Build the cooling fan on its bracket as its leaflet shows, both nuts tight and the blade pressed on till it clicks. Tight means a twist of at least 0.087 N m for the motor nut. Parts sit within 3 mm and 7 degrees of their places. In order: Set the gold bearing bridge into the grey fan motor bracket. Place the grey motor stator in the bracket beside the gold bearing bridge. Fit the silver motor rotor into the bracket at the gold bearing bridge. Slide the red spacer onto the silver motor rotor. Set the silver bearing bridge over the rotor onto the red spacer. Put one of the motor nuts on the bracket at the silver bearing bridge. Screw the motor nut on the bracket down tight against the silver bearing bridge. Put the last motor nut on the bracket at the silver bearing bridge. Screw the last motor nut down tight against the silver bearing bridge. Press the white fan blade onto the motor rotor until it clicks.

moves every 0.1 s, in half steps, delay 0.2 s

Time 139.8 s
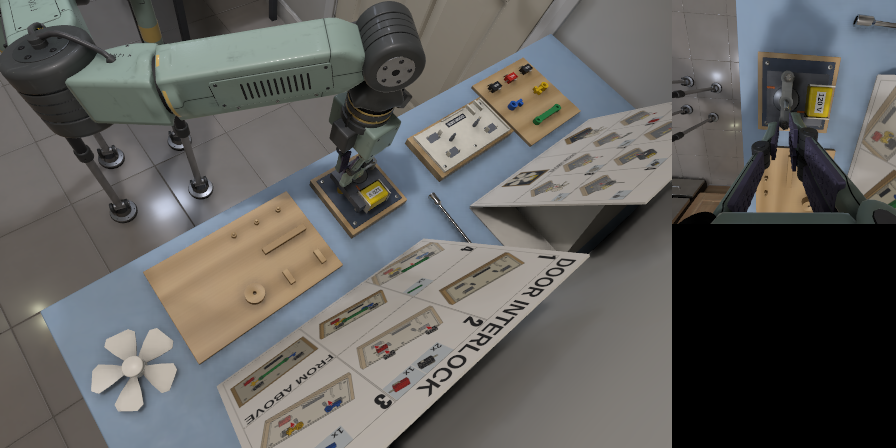C564 R524638339500600500572500431012e436597334

R500500500500388500500
R501500502500390500500
R503502500500388500500
R503500500500388500500
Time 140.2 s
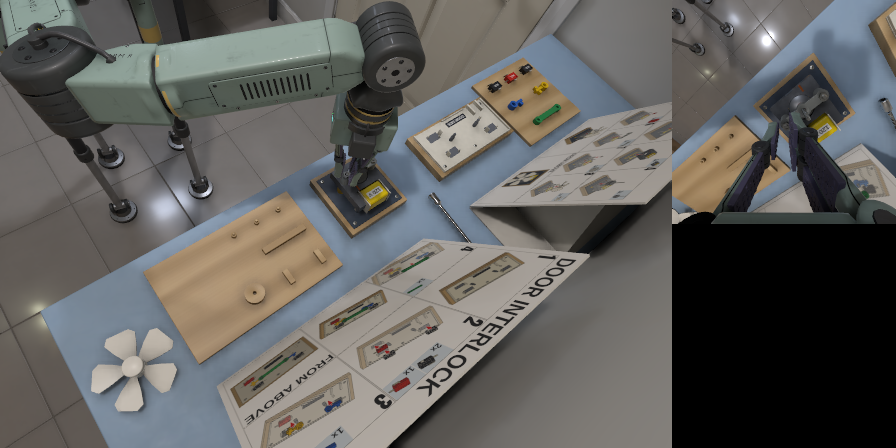C564 R524637339500600500600500504012e436597334

R503500500500390500500e500490503
R503504500500412500500
R500510500500456500500e494494499
R500514500
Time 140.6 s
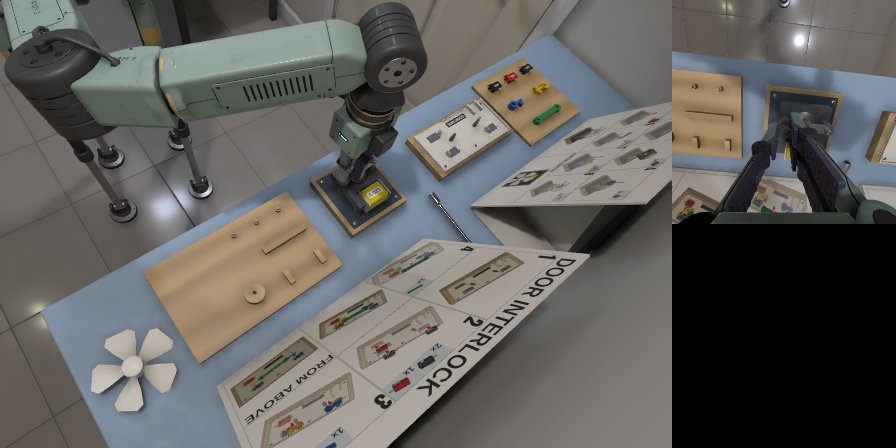C564 R525638339500600500567500574012e437598334

R500508500
hold
hold
R500500500499500498488
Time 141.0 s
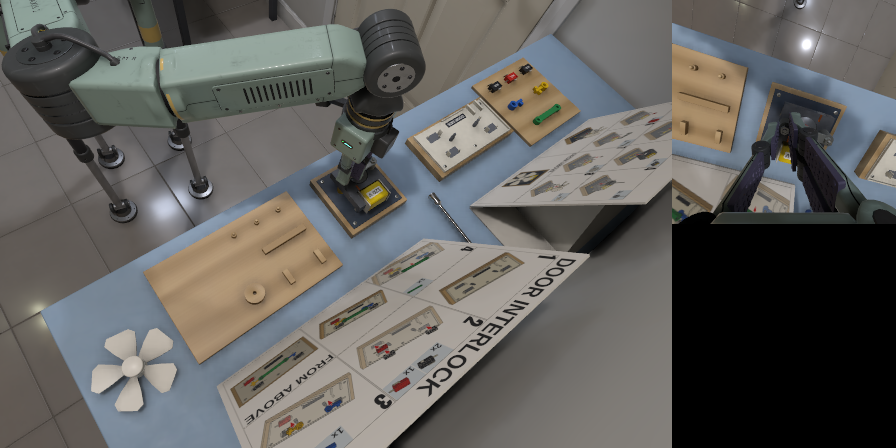C564 R525640339500600500559500581012e437598334

hold
R500498500500500500500
hold
hold
hold
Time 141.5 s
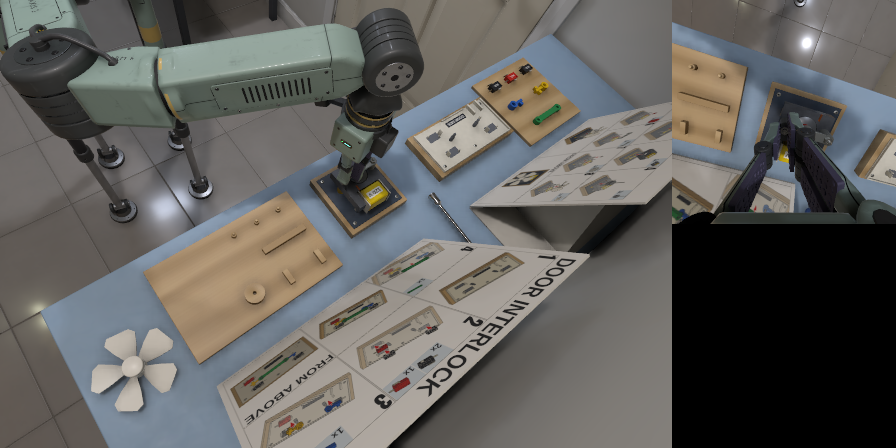C564 R525640339500600500559500581008e436598334

hold
hold
R500498500500524500500
R498498501500568500500
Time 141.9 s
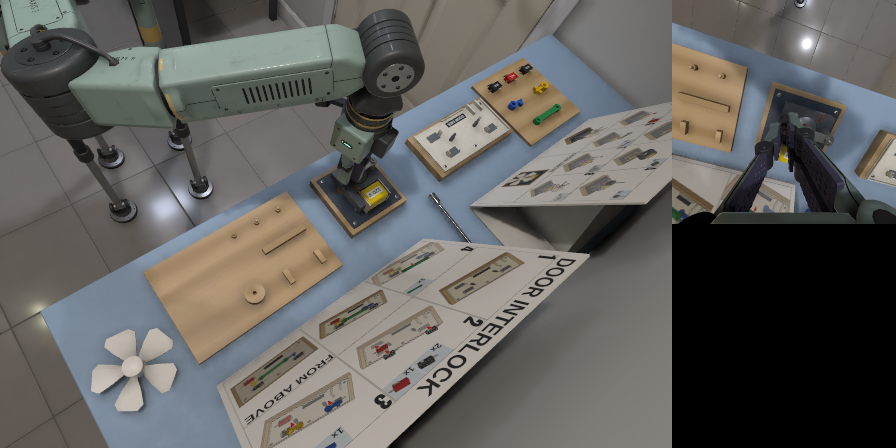C564 R525640339500600500559500581006e436598334

R498498501500600500500
R498498501500610500500
R498498501500610500500
R498498501500612500500
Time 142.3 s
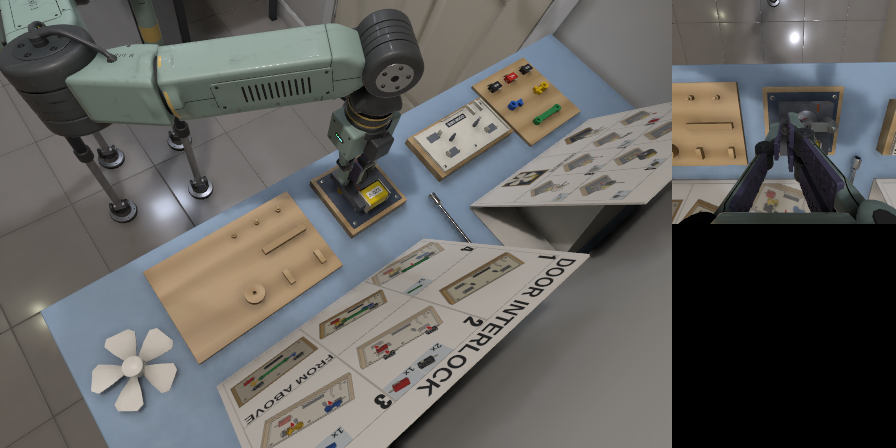C564 R524640339500600500586500550006e436596334

R500498503500612500500
R501498502500612500500
R501498502500612500500
R501498502500612500500
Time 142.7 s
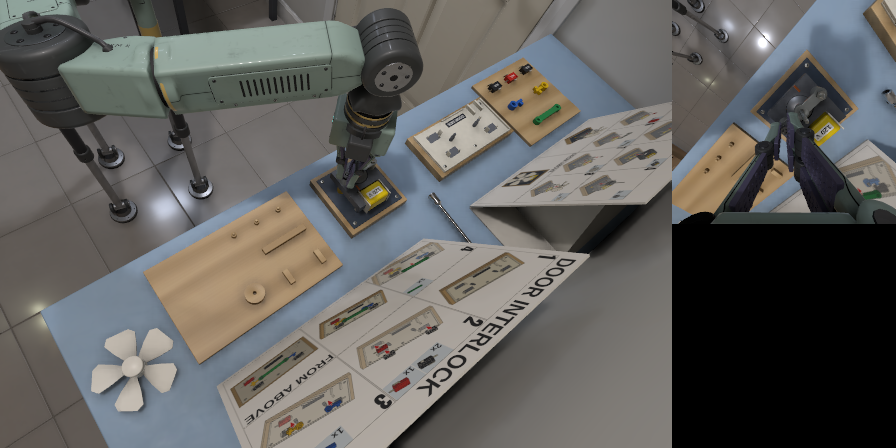C564 R524640340500600500597500474006e435593334

R500498500500612500500
R500498500500612500500
R500498500500612500500
R500498500500614500500
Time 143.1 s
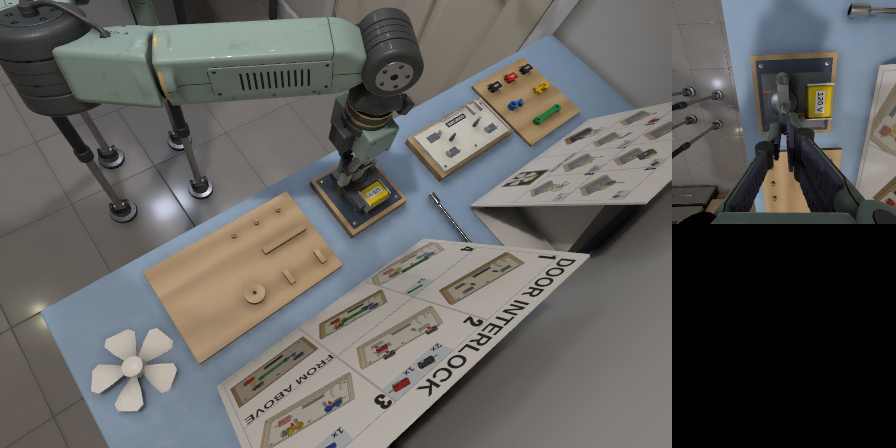C564 R525640340500600500548500412006e435590336

R500498500500612500500e504498502
R502498499500612500500
R502498499500610500500e503502500
R502498499500610500500e502504499
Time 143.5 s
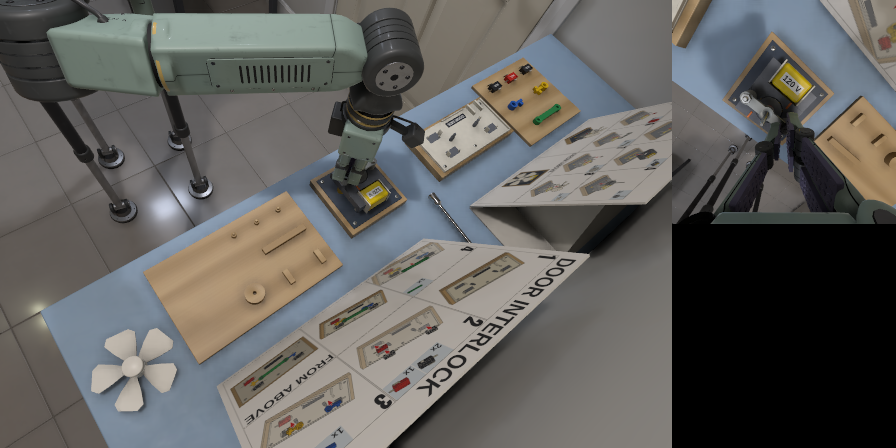C564 R525640340500600500469500405006e435587337

R500498500500612500500
R499498498500614500500
R499498498500612500500e502504499
R499498498500612500500
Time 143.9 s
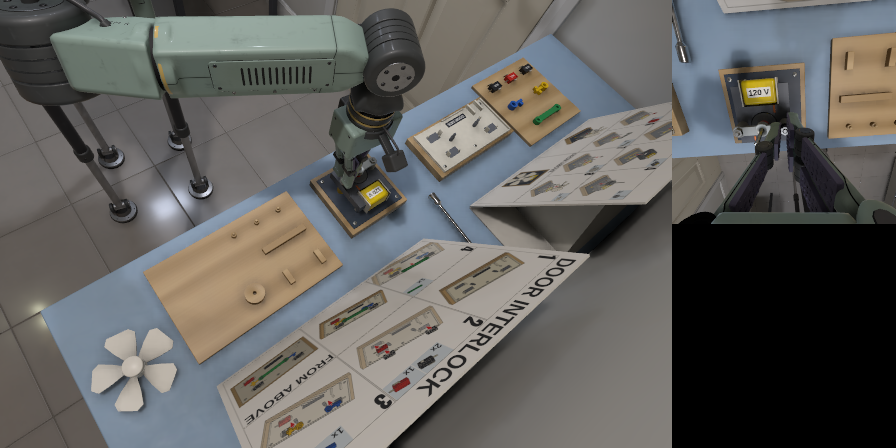C564 R525640340500600500410500456006e435587337

R499498498500612500500e501498502
R499498498500610500500e502504499
R499498498500612500500
R499498498500612500500
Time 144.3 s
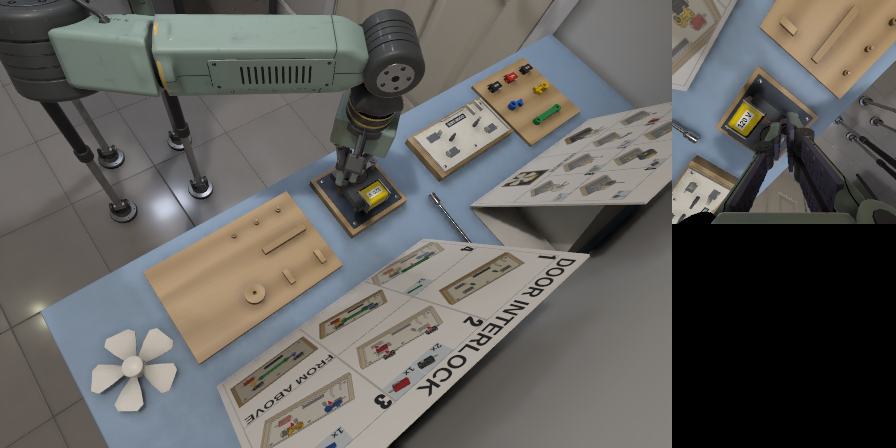C564 R525640339500600500406500534006e435587337

R499498498500588500500
R500498500500544500500
hold
hold
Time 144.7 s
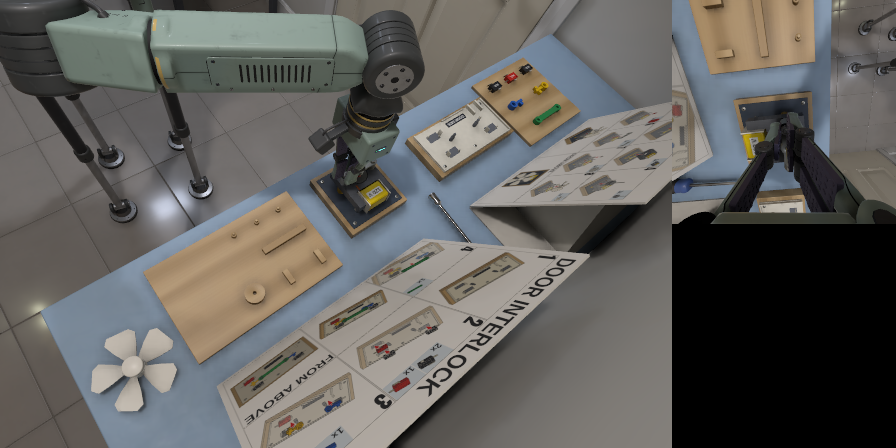C564 R525640339500600501454500589006e435586337

hold
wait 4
R500496500498500501510
R500496500498500501506
R500498500
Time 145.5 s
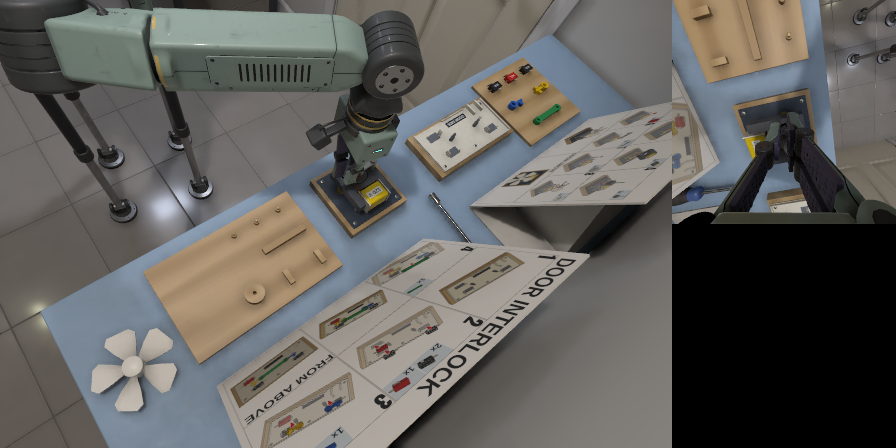C564 R525640339500600500459500591006e435585338

hold
R500498500
R500488500
R500486500500476500500
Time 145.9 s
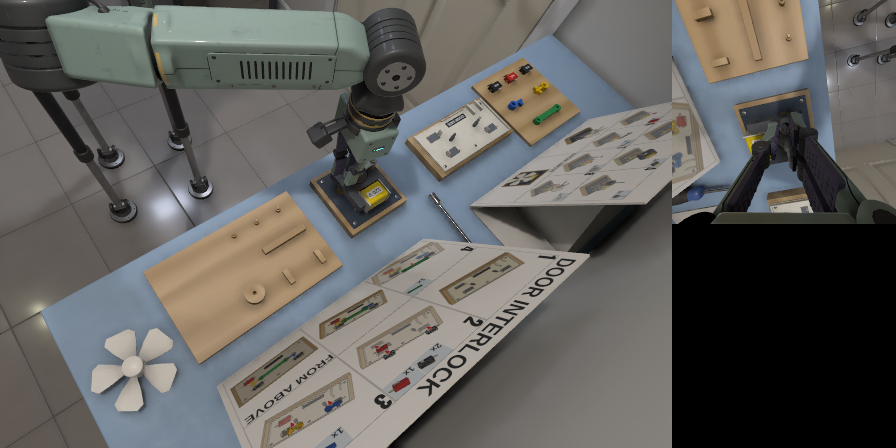C564 R525639339500600500459500591012e435585338

R500492500500434500500e499516493
R497500500500402500500
R499502498500390500500
R499500498500388500500
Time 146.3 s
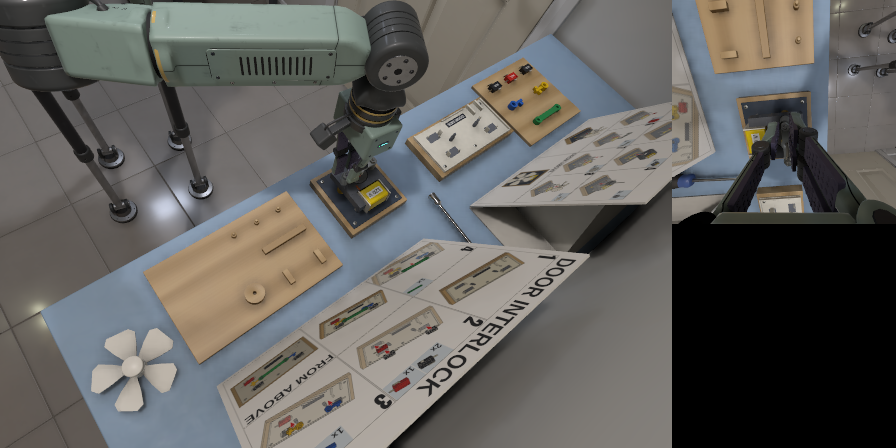C564 R525637339500600500441500581012e435586338

R500500500500390500500
R500502503500390500500
R500500503500388500500
R498500501500388500500
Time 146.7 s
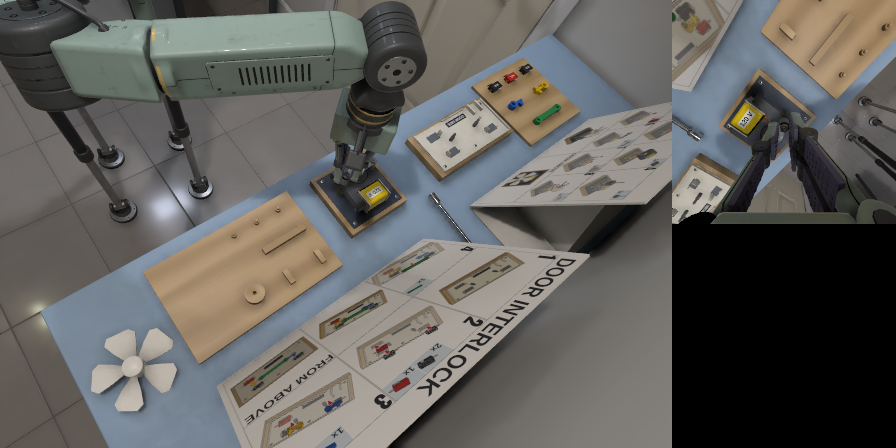C564 R525637339500600500401500515012e435590336

R500500500500386500500
R500500500500388500500
R500500503498390501500
R498500501498390501500
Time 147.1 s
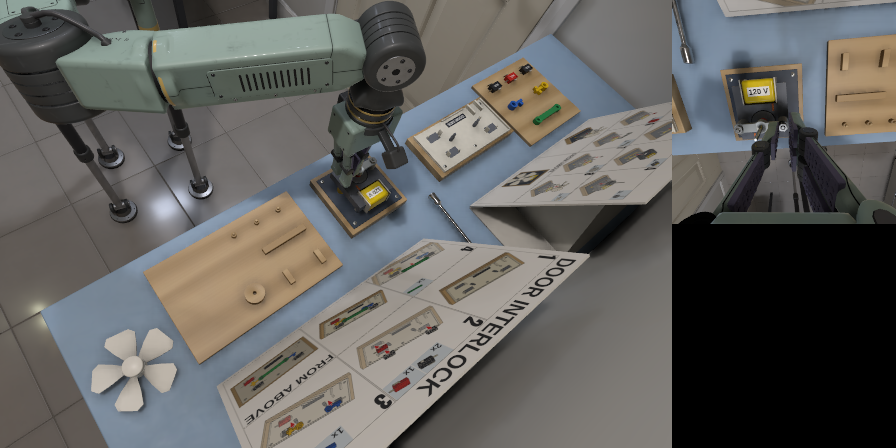C564 R524637339500600500421500438012e435593335

R498500501500388500500
R499502498501388502500
R499500498500388500500
R500500500500388500500
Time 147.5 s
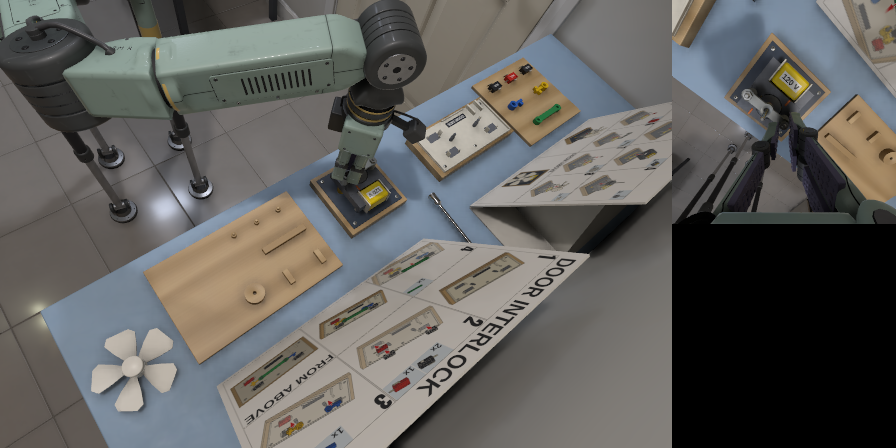C564 R524637340500600500489500401012e436596334

R497500500500390500500
R499500498500390500500e497496500
R499500498500388500500
R500500500500390500500
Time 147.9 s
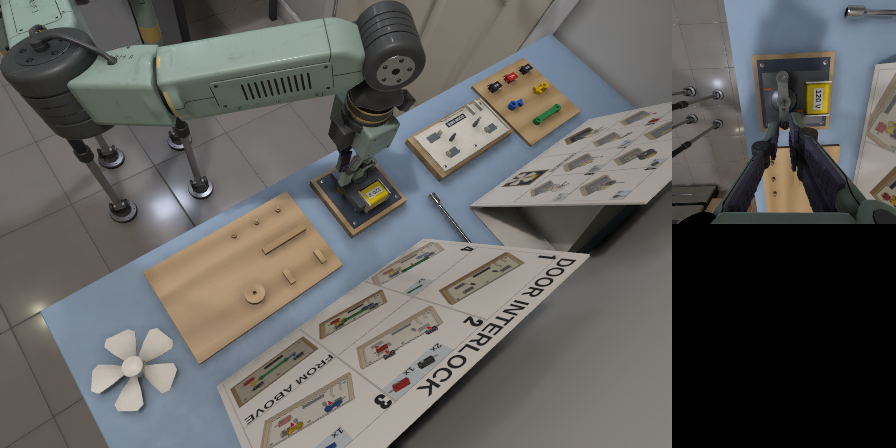C564 R524638340500600500564500423012e436598333

R501500502500386500500
R503500500498386501500
R503500500498386501500e501490504
R503500500500388500500e501484504
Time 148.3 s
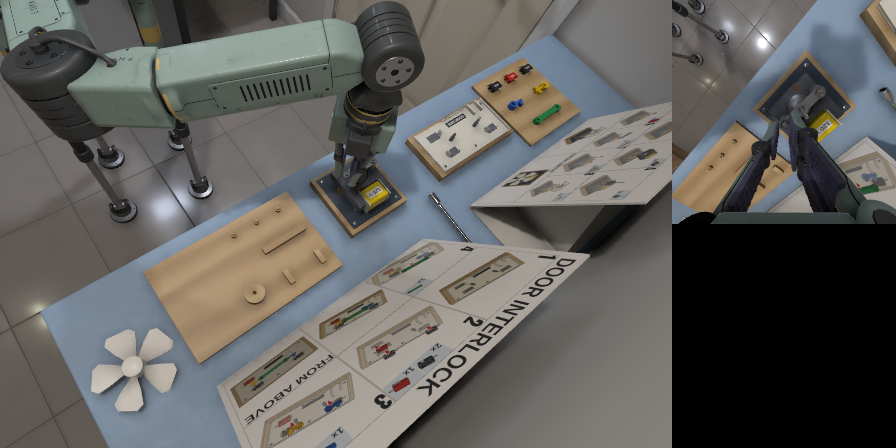C564 R524638339500600500600500493012e436599333

R503498500500390500500
R501504502500412500500
R501512502500454500500
R500514500
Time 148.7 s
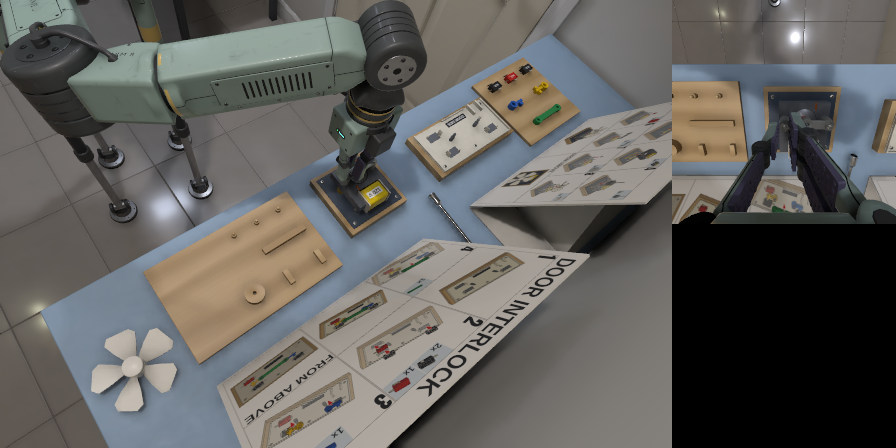C564 R525637339500600500574500567012e437597334

hold
hold
hold
R500500500500500500488
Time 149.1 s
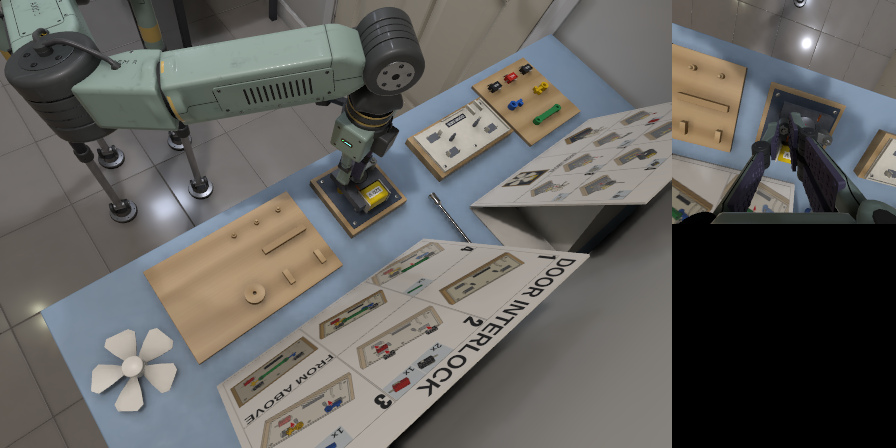C564 R525640340500600500559500581012e437599333

hold
hold
hold
hold
hold
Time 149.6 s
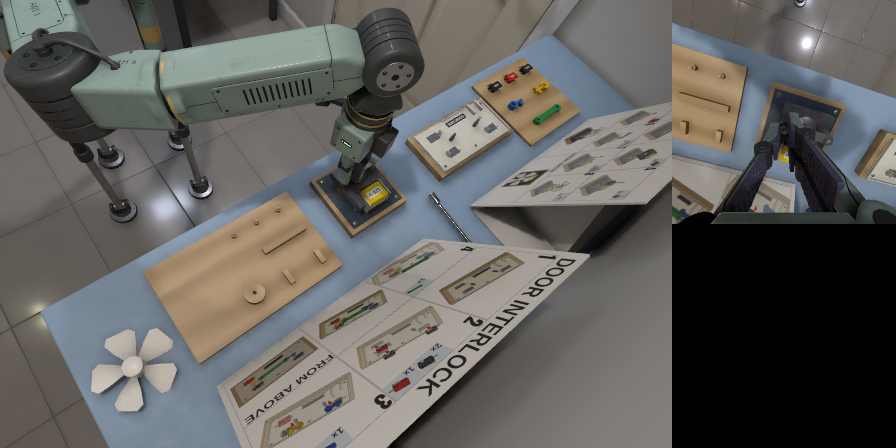C564 R525640339500600500559500581008e437599333

hold
hold
R501498502500524500500
R498498501500566500500
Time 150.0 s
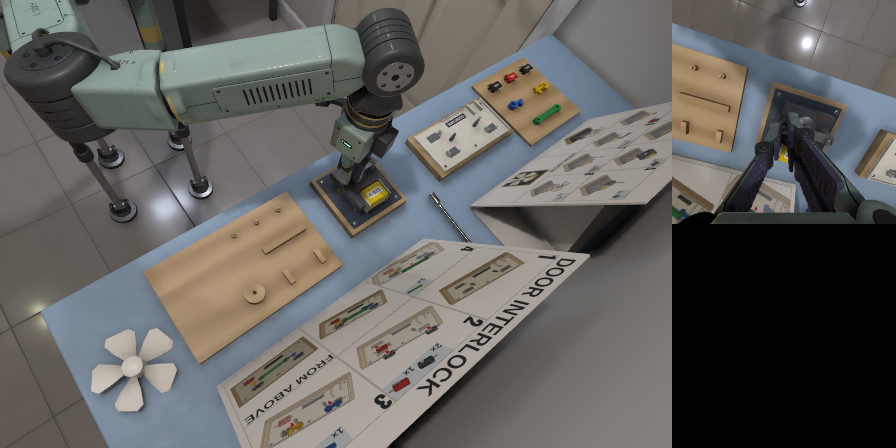C564 R524640339500600500559500581006e437599333

R498498501500598500500
R498500501502610499500
R500498503502612499500
R500498503500610500500
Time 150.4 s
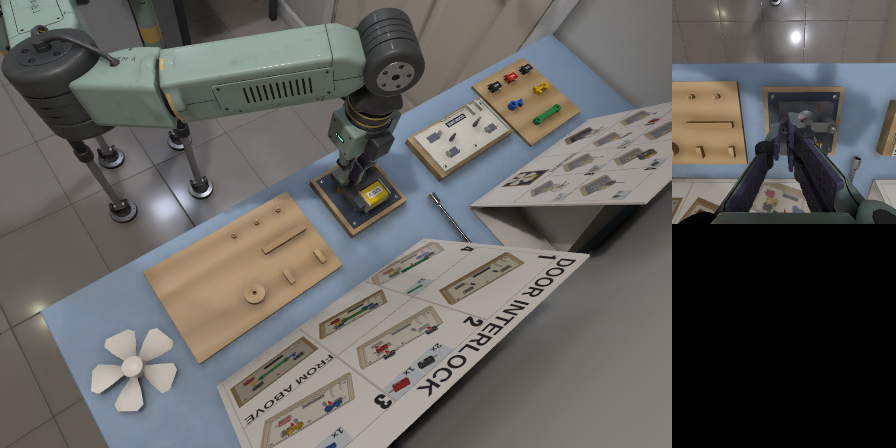C564 R524640339500600499586501551006e436598334

R500498503500612500500
R500498503500612500500
R501498502500614500500
R501500502500610500500
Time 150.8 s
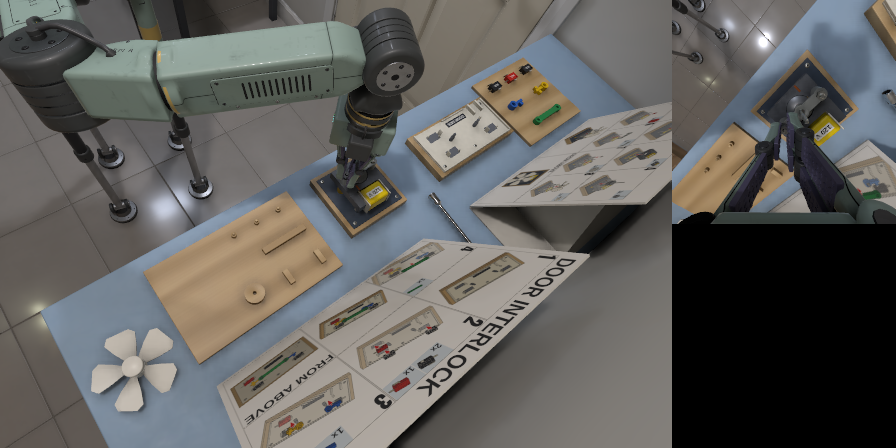C564 R524640340500600500597500474006e436595334

R501500502500612500500
R501498502500610500500
R501498502500610500500
R501498502499614498500
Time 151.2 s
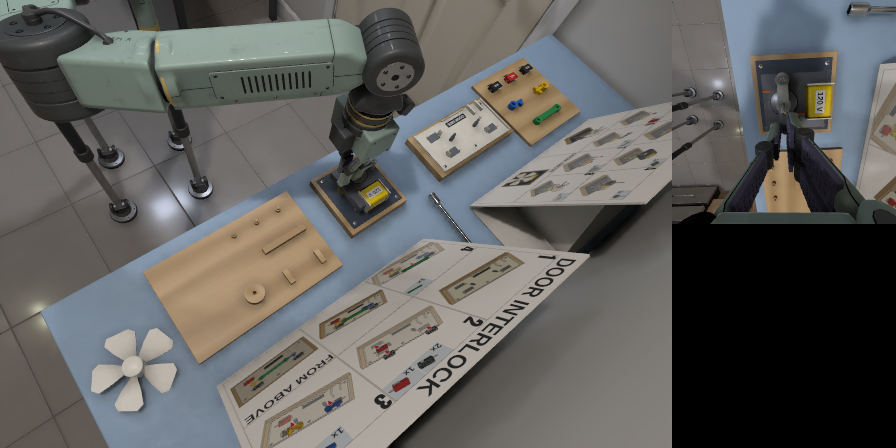C564 R525640340500600500547500412006e435592335

R501498502499614498500
R500500500500612500500
R500500500500612500500e500500500
R500498500500610500500
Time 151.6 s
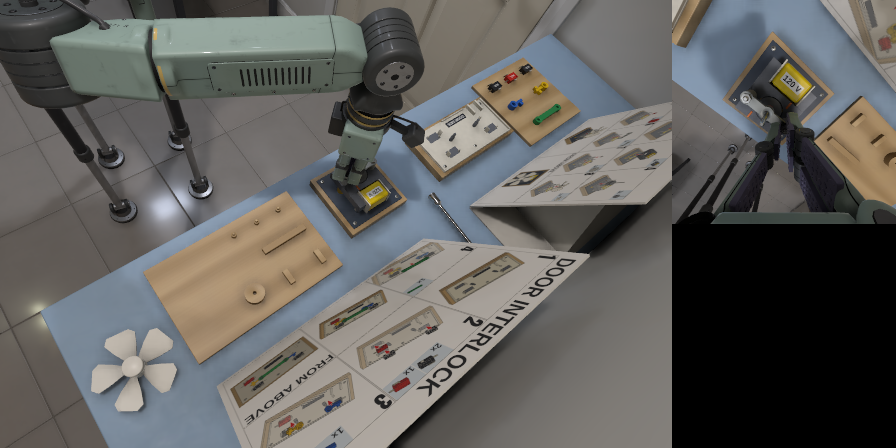C564 R525640340500600500470500405006e435588336

R500498500500610500500e503500500
R500498500500614500500e502504499
R500498500500612500500
R500500500500612500500
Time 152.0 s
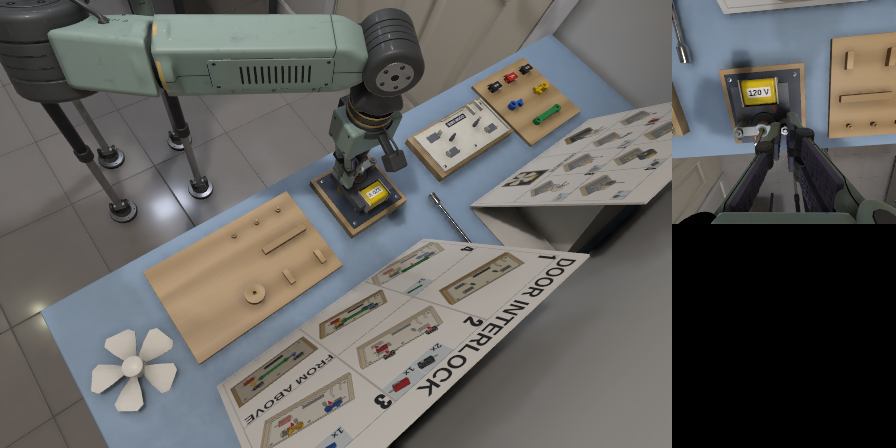C564 R525640340500600500410500456006e435587337

R500500500500614500500e503504500
R500498500500612500500
R499498498500612500500
R499498498500612500500
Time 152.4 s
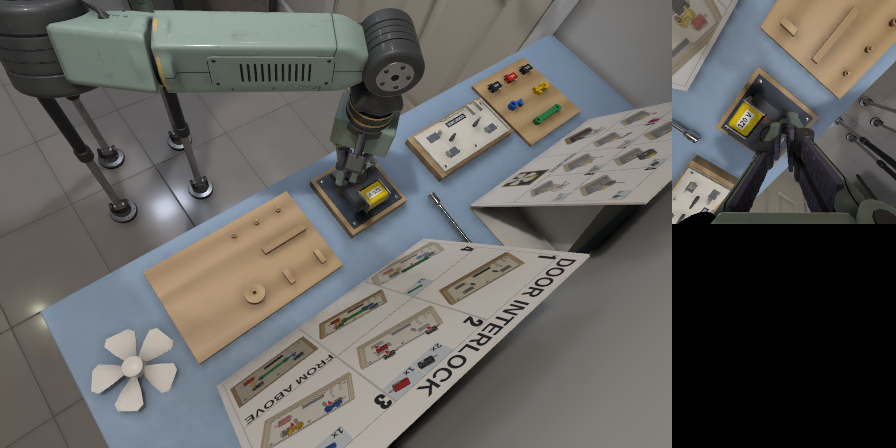C564 R525640339500600499406500534006e435587337

R500498500500586500500
R500498500500544500500
hold
hold
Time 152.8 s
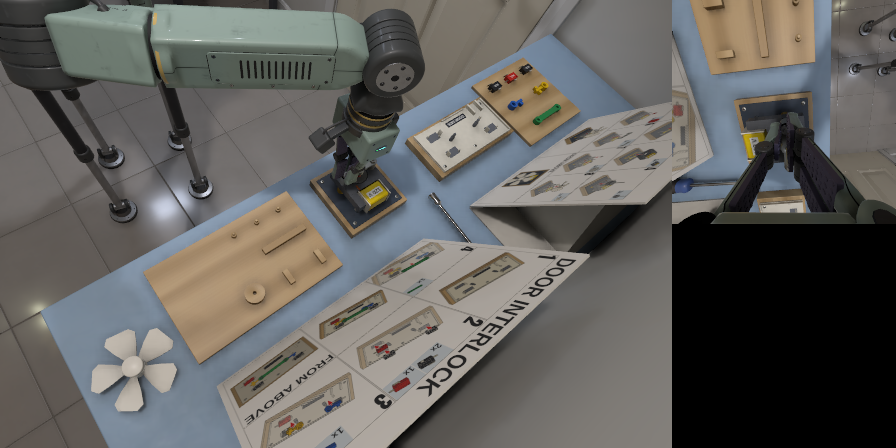C564 R525640339500600499454500589006e435584338

R500498500502500499510
R500498500502500499506
hold
hold
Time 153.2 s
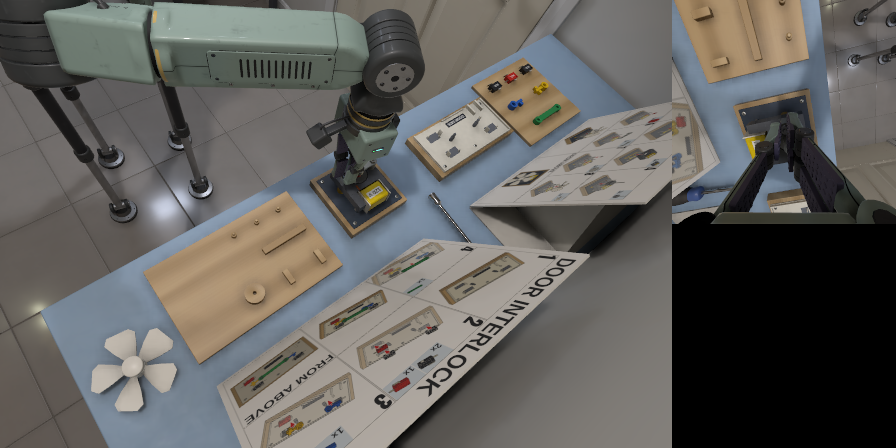C564 R525640339500600500460500591006e435584338

hold
R500494500
R500486500498492501500
R500486500498456501500
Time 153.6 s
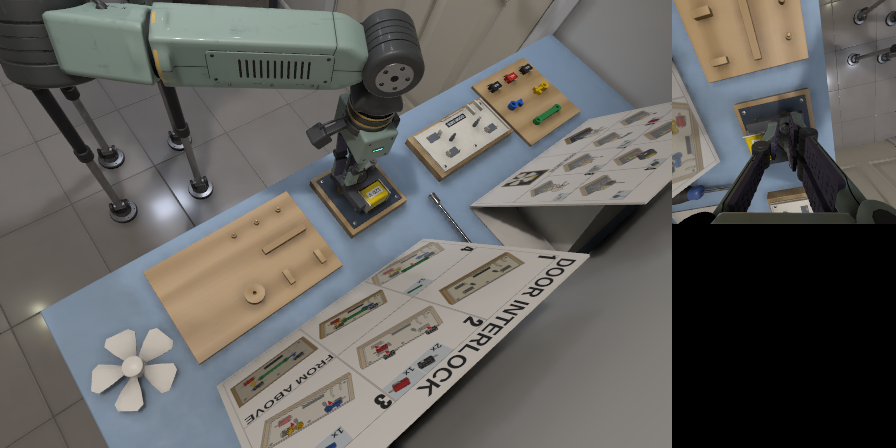C564 R525640339500600500459500591012e434584338

R497494500500414500500
R499502498500394500500e499526486
R499502498500388500500
R500500500500388500500
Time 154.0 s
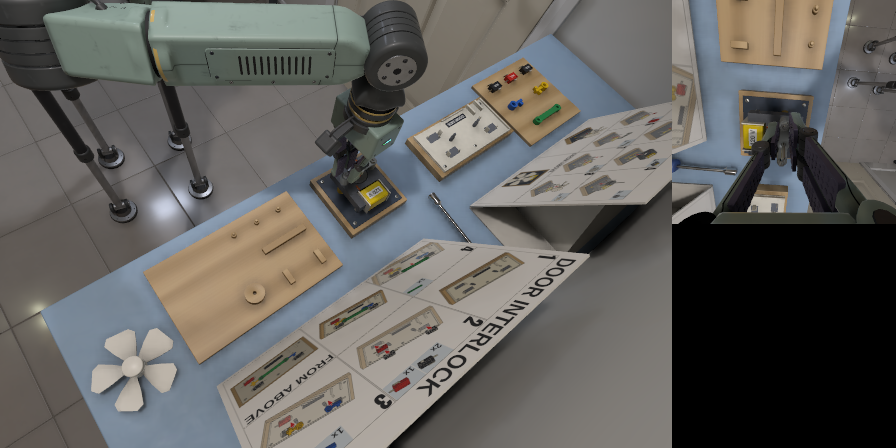C564 R525637339500600500427500568012e435585338

R498500501500390500500
R500500503500388500500
R500500503500388500500
R501500502498388501500
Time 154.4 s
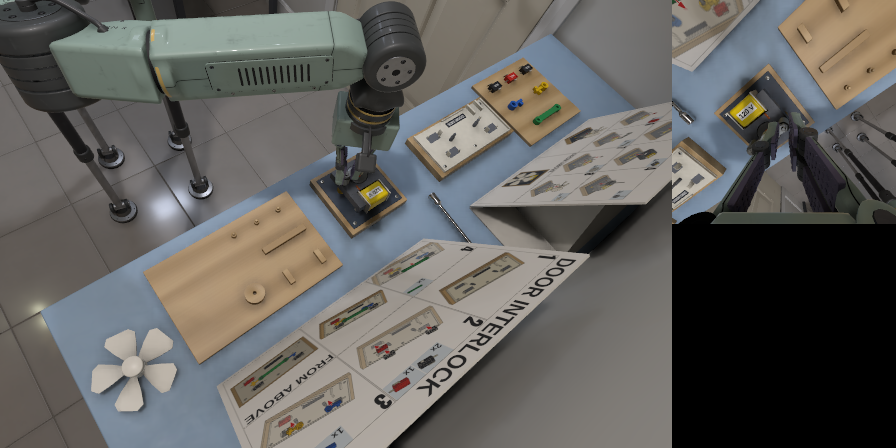C564 R524638339500600500400500494012e435589336

R500500500500390500500
R498500501500388500500
R497500500500388500500
R498500501500390500500
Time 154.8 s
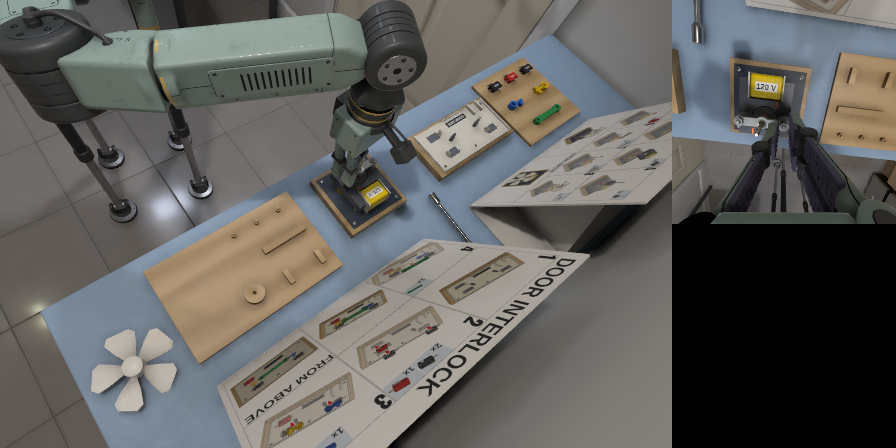C564 R525637339500600500435500424012e436593335

R500500500500388500500
R498502501498390501500
R500500500498390501500
R500500500500388500500
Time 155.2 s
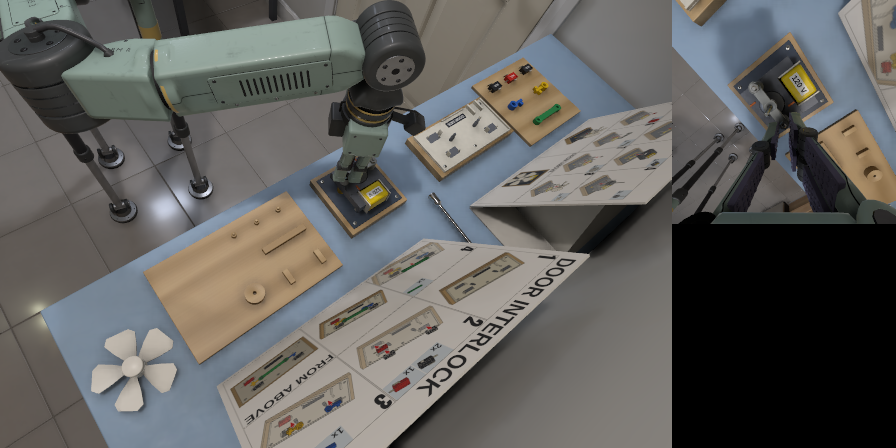C564 R524638340500600500510500401012e436595334

R499500498501386502500
R497500497500388500500e499502498
R499500498500388500500e498492501
R500500500500388500500
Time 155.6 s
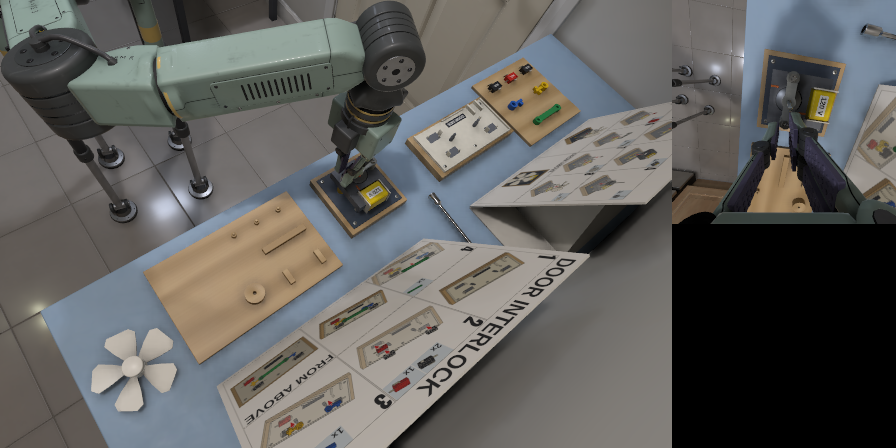C564 R524638339500600500578500438012e436598334

R501500502500388500500
R503500500500388500500
R503500500500388500500
R503500500500388500500e501486504
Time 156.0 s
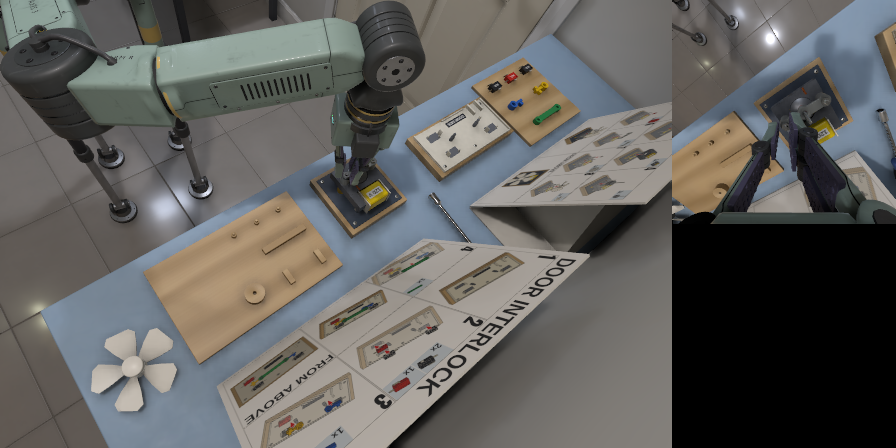C564 R524638339500600500599500514012e436598334

R503502500500396500500
R500506500500432500500
R501514502
R500512500
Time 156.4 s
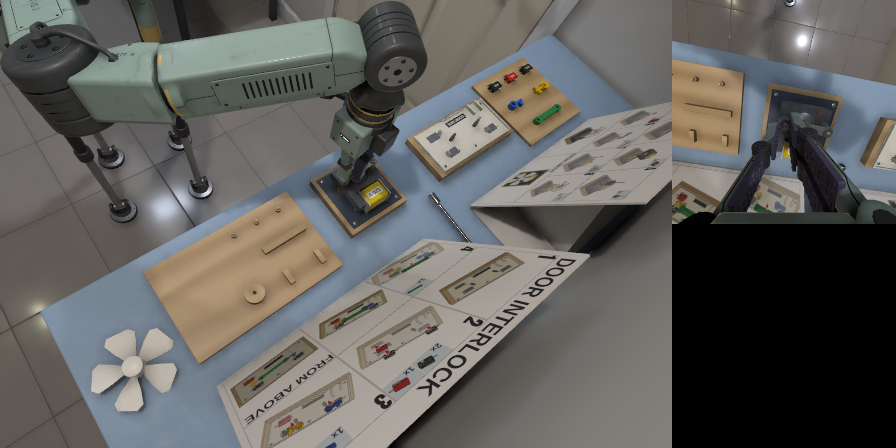C564 R525638340500600500562500578012e437597334

hold
hold
R500500500500500500488
hold
hold
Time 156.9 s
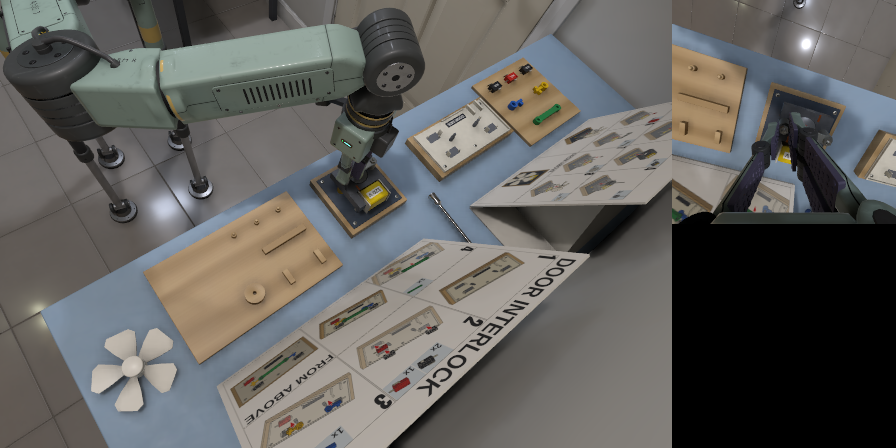C564 R525640340500600500559500581012e437598334

hold
hold
hold
R501500502500500500500
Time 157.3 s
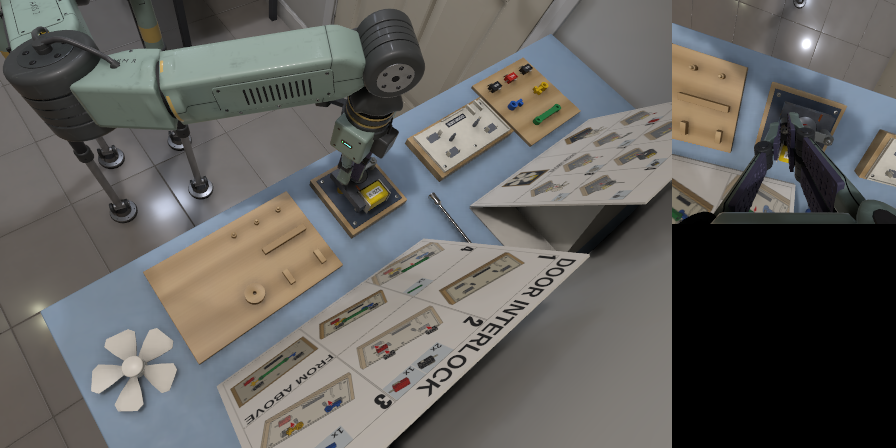C564 R525640339500600500559500581007e437598334

hold
R501498502500508500500
R500498503500544500500
R498498501500586500500
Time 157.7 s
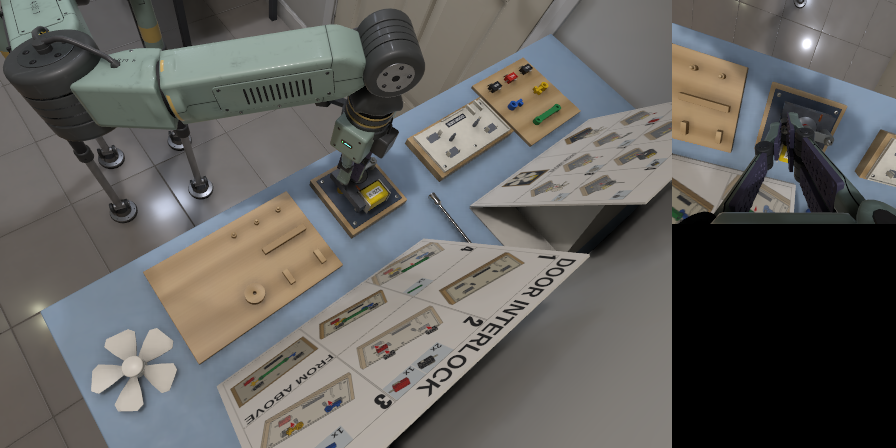C564 R524640339500600500559500581006e437598334

R498498501500608500500
R500498503500610500500
R500498503499610498500
R500498503499610498500
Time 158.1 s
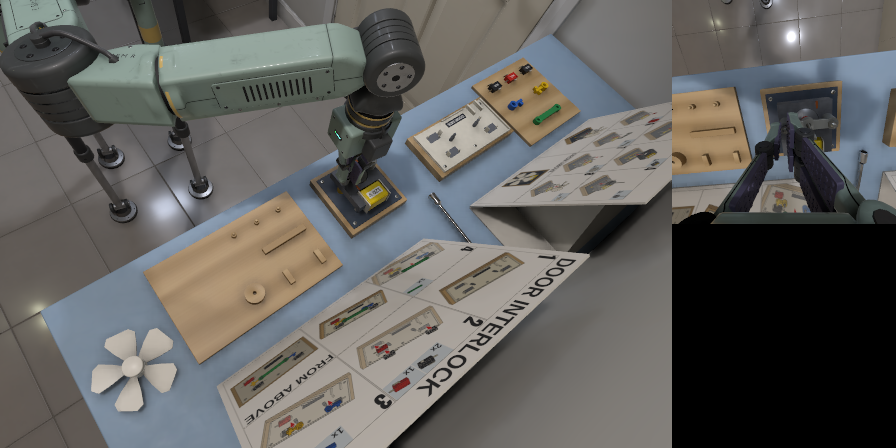C564 R524640339500600500591500542006e436597334

R500498503500610500500
R501498502500612500500
R501498502500610500500
R501498502500612500500
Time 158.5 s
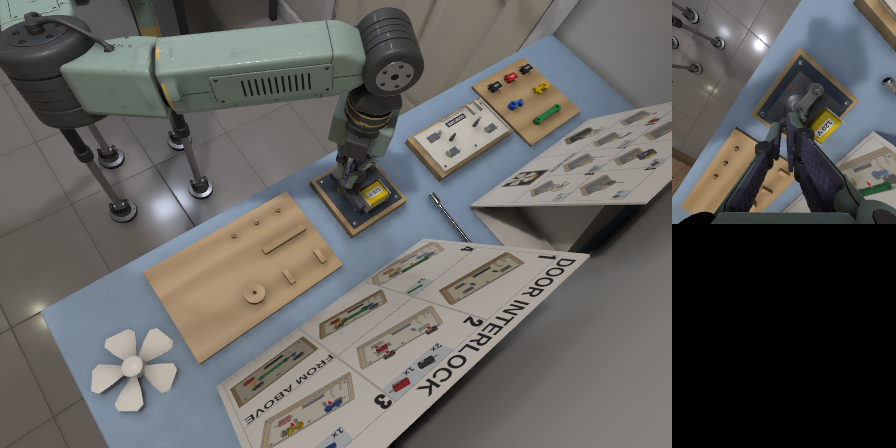C564 R524640340500600500593500463006e436594335

R501498502500612500500
R501498502499614498500
R501498502499610498500
R501498502500612500500
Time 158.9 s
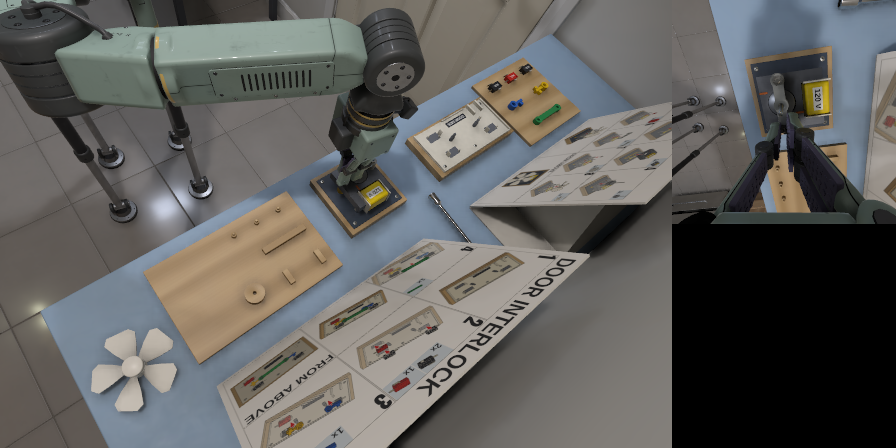C564 R525640340500600500538500408006e435590336

R500498500500612500500e504496502
R500500500500612500500
R500498500500612500500
R500498500500610500500e502504499
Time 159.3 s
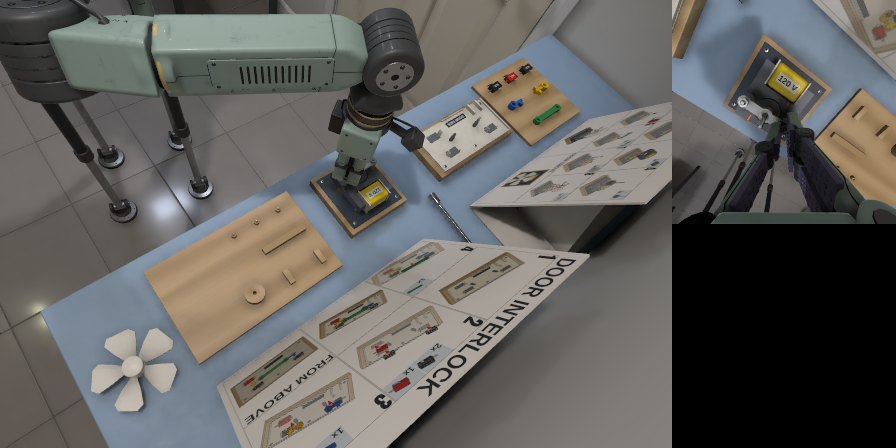C564 R525640340500600500460500408006e435588337

R500498500500610500500
R500498500500612500500
R500500500500610500500e503500500
R500500500500612500500e502510496
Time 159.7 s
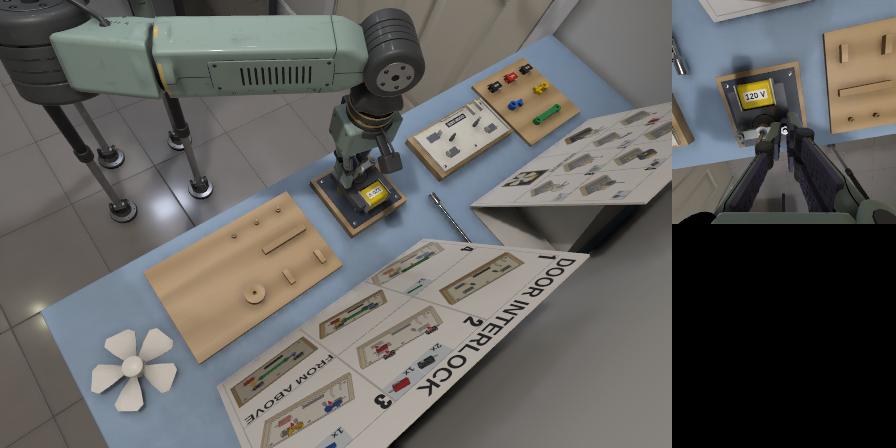C564 R525640340500600500406500466006e435587337

R500498500500612500500
R499498498500612500500
R499498498500610500500
R500500500500604500500
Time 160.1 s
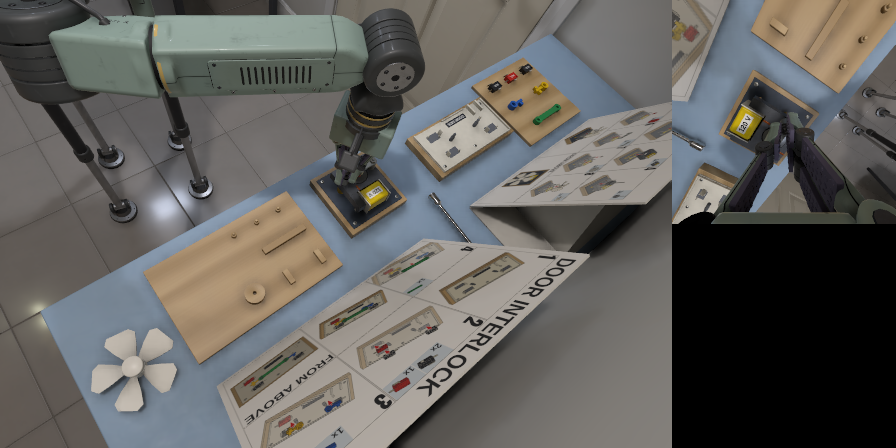C564 R525640339500600500410500544006e435587337

R500498500500568500500
hold
R500498500500504500500
hold
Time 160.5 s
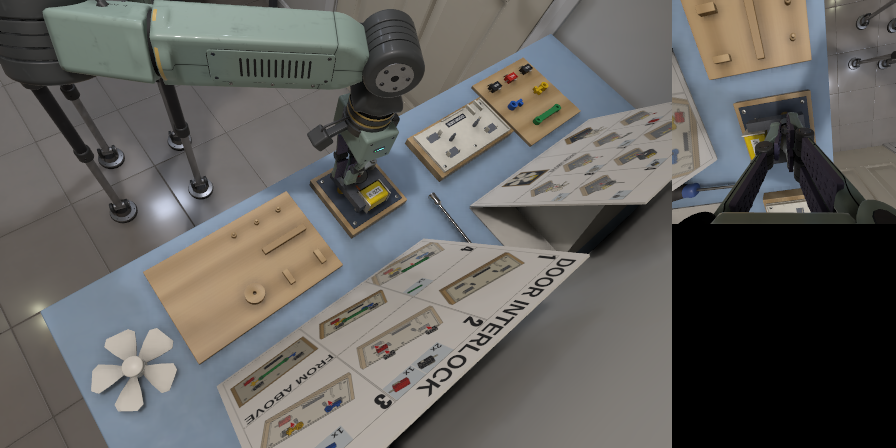C564 R525640339500600500458500591006e435583339

R500498500500500500510
R500498500500500500506
R500500500
hold
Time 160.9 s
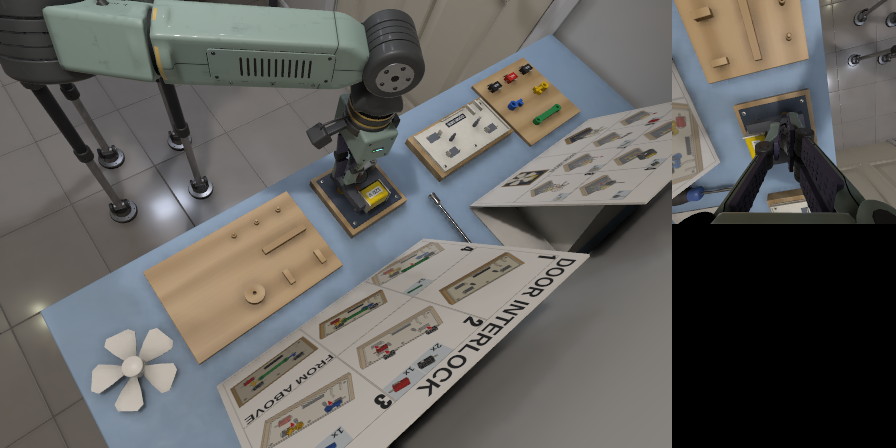C564 R525640339500600500459500591008e435583339

R500500500
R500492500
R500484500500492500500
R500488500500454500500
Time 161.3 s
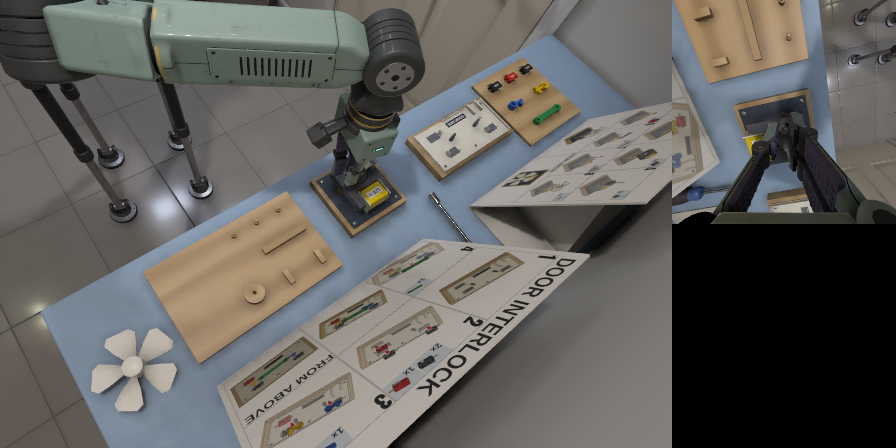C564 R525640339500600500460500591012e435583339

R499496498500414500500
R497502497500394500500
R497500500501388502500
R498500501500388500500
